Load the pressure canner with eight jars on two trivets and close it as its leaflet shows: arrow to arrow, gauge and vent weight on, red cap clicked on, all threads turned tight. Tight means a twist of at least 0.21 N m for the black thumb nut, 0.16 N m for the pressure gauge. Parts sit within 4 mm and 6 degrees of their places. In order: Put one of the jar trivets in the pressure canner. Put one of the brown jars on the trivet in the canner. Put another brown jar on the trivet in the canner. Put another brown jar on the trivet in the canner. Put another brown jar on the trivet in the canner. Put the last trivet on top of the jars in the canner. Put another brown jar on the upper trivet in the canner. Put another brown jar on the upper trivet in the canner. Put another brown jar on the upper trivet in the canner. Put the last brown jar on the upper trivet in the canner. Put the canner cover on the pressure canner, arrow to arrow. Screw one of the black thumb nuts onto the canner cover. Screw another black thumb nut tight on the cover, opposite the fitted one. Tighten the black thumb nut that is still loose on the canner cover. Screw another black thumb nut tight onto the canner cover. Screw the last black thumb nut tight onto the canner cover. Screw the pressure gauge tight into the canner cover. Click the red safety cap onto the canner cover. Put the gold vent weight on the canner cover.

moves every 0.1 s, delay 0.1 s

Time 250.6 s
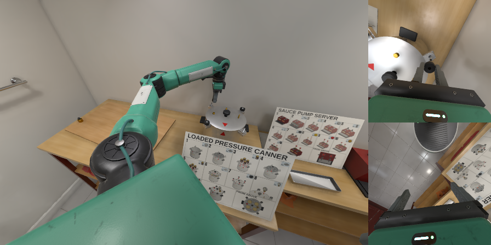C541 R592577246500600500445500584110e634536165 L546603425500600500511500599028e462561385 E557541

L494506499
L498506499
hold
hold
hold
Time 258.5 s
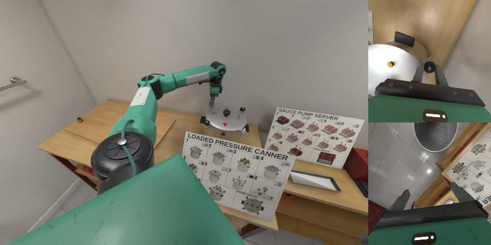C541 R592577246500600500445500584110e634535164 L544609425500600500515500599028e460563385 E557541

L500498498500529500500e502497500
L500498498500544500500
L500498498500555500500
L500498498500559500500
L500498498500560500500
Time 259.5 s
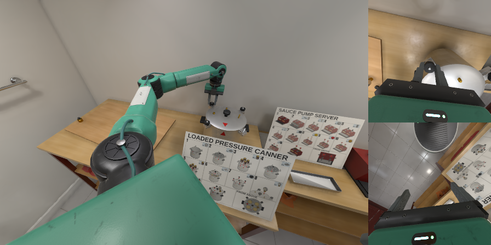C541 R592577246500600500445500584110e634535164 L544609426499600500587500451028e460561385 E557541

L500498498500561499500
L500498497500560499500
L500498497500560499500
L500498497500560499500
L499498498500561500500e502498500
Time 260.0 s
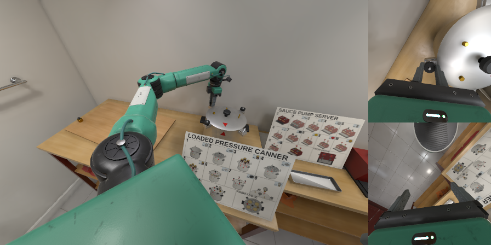C541 R592577246500600500445500584110e634535164 L544609425500600500495500400028e460562385 E557541

L499498498500561500500
L499498498500560500500
L499498498500560500500
L499498498500561500500
L499498498500561499500e503497501
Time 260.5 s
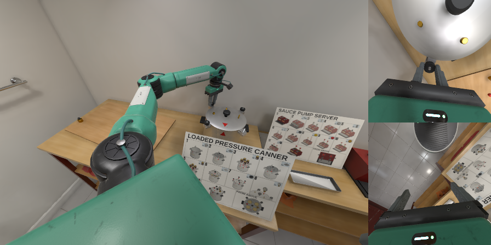C541 R592577246500600500445500584110e634536164 L544610425500600500408500460028e460562385 E557541

L499498498500561499500
L499499498500560500500
L499498498500558500500
L500498498500543500504
L500498498500526500500
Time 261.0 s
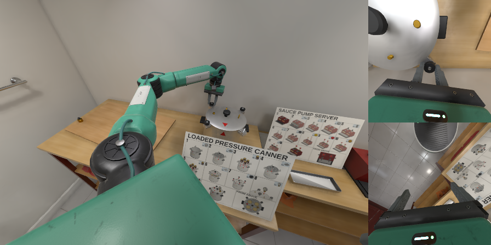C541 R592577246500600500445500584110e634536164 L544609425500600500420499560028e460561385 E557541

L500498498500511500500
hold
hold
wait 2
L499498498500500500510
L499498498500500500509
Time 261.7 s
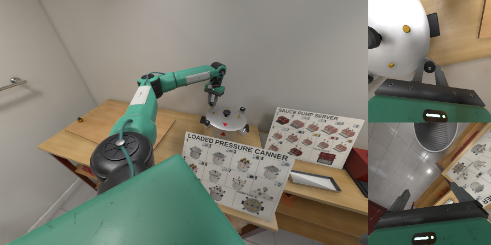C541 R592577246500600500445500584110e634536164 L544609425499600500423500564032e460561385 E557541

hold
hold
L500499499500492500500
L500499499500479500500
L500499498500463500500
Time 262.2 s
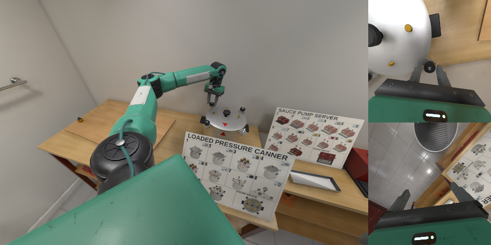C541 R592577246500600500445500584110e634536165 L544609425500600500412500547037e460561385 E557541

L499499498500450500500
L499499498500442500500e501499500
L500498499500440500500
L500498499500439500500
L500499498500439500500
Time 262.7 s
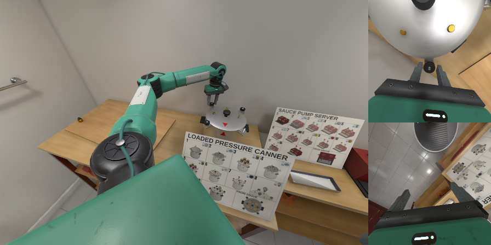C541 R592577246500600500445500584110e634536165 L544609425500600500411500455037e460561385 E557541

L500499498500440500500
L500498498500440500500
L500498499500440500500e502499500
L499498499500439500500
L499498499500439501500
